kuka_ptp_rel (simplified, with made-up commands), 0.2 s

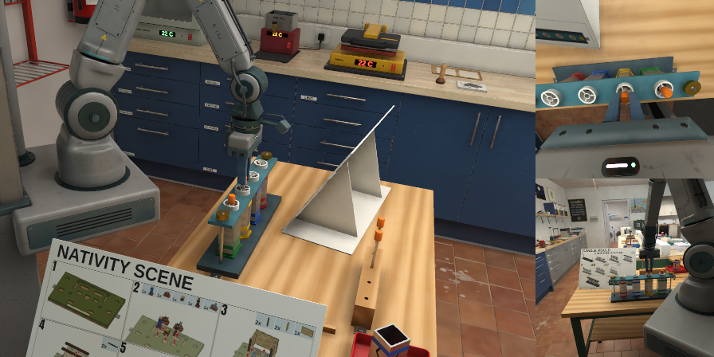R joints 4 17 -31 134 17 31 2, 356 -180 176, 0 0 -100, -77 -64 0, 14. Torso joints 575. Base. Camera -243 -1072 714, 54 71 -45, 82 -57 8

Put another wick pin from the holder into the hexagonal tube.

PTP_REL {A1 1.14, A2 1.33, A3 1.09, A4 0.41, A5 1.61, A6 -1.59, A7 -1.56}
GRIP(4.7)
